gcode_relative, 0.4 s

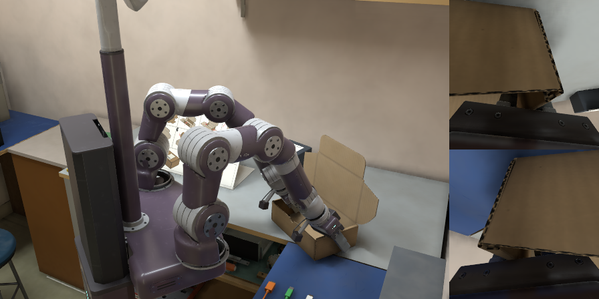R 515 -172 28, 54 -20 -82, -2 97 -24, 29. L 512 67 31, 54 17 -83, 0 98 20, 23. Camera -271 -989 874, 40 81 -44, 90 -44 -1

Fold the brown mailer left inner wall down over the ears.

T1 G91 G1 X-0.1 Y0.0 Z0.0 A0.0 B0.0 C0.0 S28.6
T2 G91 G1 X0.3 Y0.6 Z-4.3 A-0.1 B0.0 C-0.2 S38.1
